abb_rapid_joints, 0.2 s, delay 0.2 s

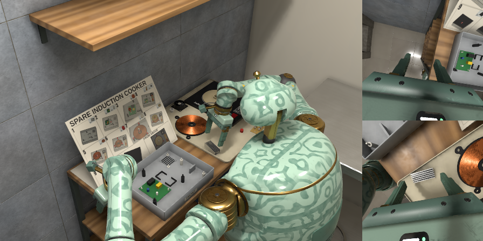R joints 100 49 -78 126 -119 104 -29, 433 -143 74, 5 21 -98, 96 -29 -1, 86. L joints 95 96 -57 134 -122 110 6, 401 403 153, 37 2 -93, 6 -100 0, 59. Torso joints 220. Base. Camera -297 812 1079, 55 -57 -61, -71 -70 1
T_ROB_R: MoveAbsJ [100.4,48.7,-78.2,125.8,-119.1,104.4,-28.8], vmax, fine, tool0;
T_ROB_R: g_MoveTo 85.7;
T_ROB_L: MoveAbsJ [94.5,96.2,-56.7,133.5,-122.2,109.9,5.8], vmax, fine, tool0;
T_ROB_L: g_MoveTo 59.4;
Set_torso [220.2];
Set_base [0.0,0.0,0.0];

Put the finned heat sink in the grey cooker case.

T_ROB_R: MoveAbsJ [98.9,48.3,-79.3,125.8,-120.1,103.0,-29.7], vmax, fine, tool0;
T_ROB_L: MoveAbsJ [94.5,96.1,-56.7,133.5,-122.3,110.0,5.7], vmax, fine, tool0;
Set_base [0.1,-0.1,0.0];
